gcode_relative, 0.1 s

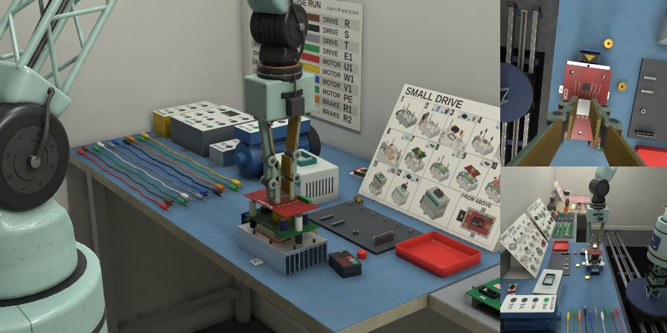R 642 197 152, -1 0 -100, 100 -2 -1, 23. Base. Camera -235 -977 734, 53 78 -34, 82 -57 -3

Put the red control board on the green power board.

G91 G1 X0.0 Y0.0 Z-3.3 A0.0 B0.0 C0.0 S15.2
